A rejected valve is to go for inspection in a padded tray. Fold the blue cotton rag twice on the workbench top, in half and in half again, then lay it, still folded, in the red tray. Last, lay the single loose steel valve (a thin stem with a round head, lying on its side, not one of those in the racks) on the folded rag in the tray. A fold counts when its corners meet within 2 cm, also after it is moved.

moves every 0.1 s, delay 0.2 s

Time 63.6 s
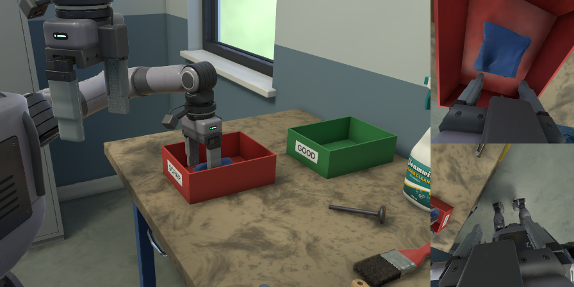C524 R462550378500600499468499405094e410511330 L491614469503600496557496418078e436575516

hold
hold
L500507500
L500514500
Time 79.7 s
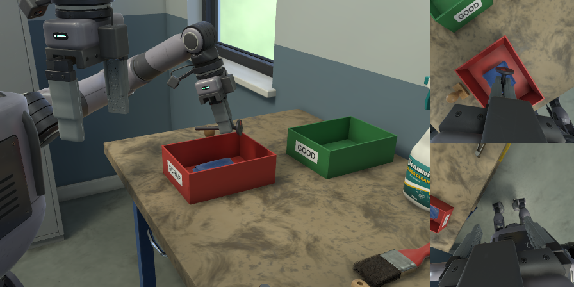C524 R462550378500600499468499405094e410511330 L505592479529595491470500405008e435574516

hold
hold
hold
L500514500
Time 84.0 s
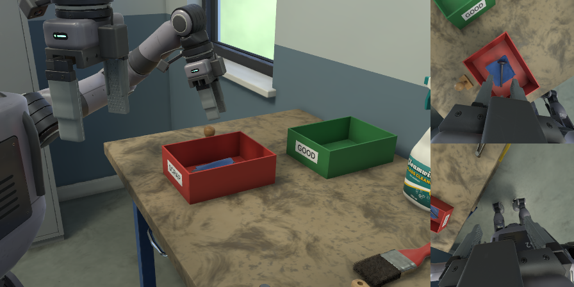C524 R462550378500600499468499405094e410511330 L500583480528596491470500405040e435573516

hold
hold
hold
hold
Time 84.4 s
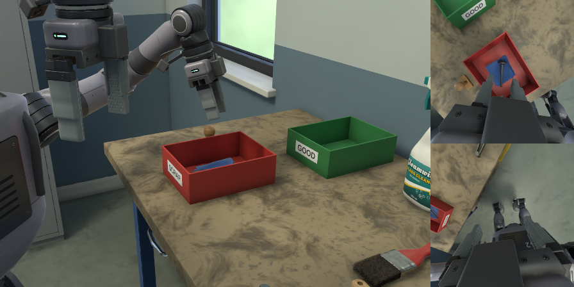C524 R462550378500600499468499405094e410511330 L500583480528596491470500405040e435573516

done
